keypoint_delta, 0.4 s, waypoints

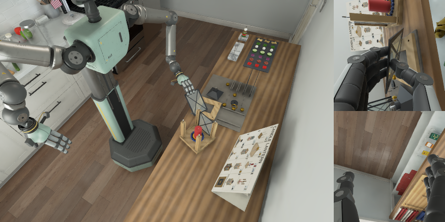R -554 764 412, 0 100 0, 100 -1 -8, 126, tips 0 -75 145, 23 74 147, 0 74 147, -23 74 147. L 103 1073 969, 44 32 -84, -14 95 29, 0, tips 0 9 143, 23 -6 146, 0 -6 146, -23 -6 146. Base. Camera 1188, -5 80 60, 100 6 0

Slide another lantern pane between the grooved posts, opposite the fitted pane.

Rm500500500r500500500 L508457485490539519493542513t500479488i500515493m500511495r500514492 B500500500
